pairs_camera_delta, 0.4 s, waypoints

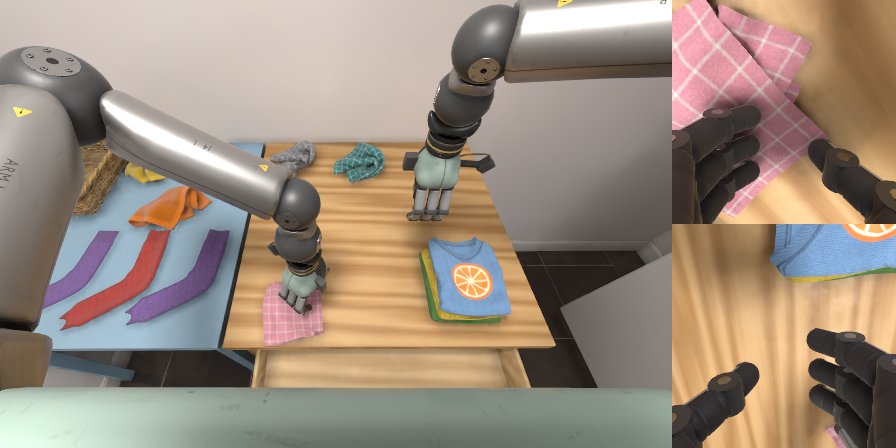R 176 -42 574, 0 58 81, -1 81 -58, 35, tips 0 -27 145, 23 25 147, 0 25 146, -23 25 146. L -63 160 642, -1 58 81, 66 -61 44, 34, tips 0 26 145, 23 -25 147, 0 -25 147, -23 -24 147. Base. Head 0 54. Camera 1446, 0 -58 -82

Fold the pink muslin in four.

R: position x=+0 y=+0 z=+0 grip=+1 thumb thumb_x=+0 thumb_y=-1 thumb_z=+0 index index_x=+0 index_y=+0 index_z=+0 middle middle_x=+0 middle_y=+0 middle_z=+0 ring ring_x=+0 ring_y=+1 ring_z=+0 | L: position x=+0 y=+2 z=+2 thumb thumb_x=+0 thumb_y=+0 thumb_z=+0 index index_x=+0 index_y=+0 index_z=+0 middle middle_x=+0 middle_y=+0 middle_z=+0 ring ring_x=+0 ring_y=+0 ring_z=+0 | base forward=+0 left=+0 turn_left=+0.0 | head pan=+0.1 tilt=+0.0
